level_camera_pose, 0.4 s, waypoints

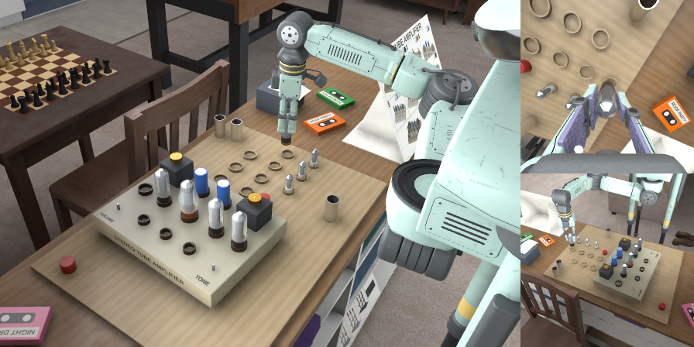R 95 662 1045, 0 100 0, 12 0 99, 28. Base. Camera 785, 2 62 78, 100 -4 0
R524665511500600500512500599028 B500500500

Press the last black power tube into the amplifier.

R496651493500600500512500599017
